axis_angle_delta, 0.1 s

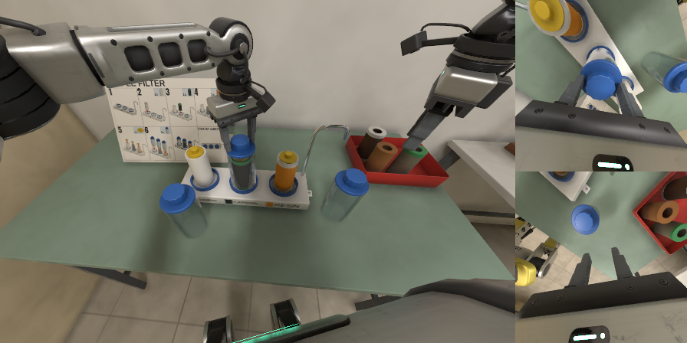R 316 -363 292, 0 0 -100, 61 -79 0, 38. L 475 -45 212, 0 0 -100, -38 93 0, 60. Base. Head -12 48. Camera 117 -16 490, 66 -14 -74, -21 -98 0

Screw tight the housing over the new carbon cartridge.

left position: 0.0 0.0 0.0; rotation: 0.00 0.00 1.00 28.7
base: 0.0 0.0 0.0
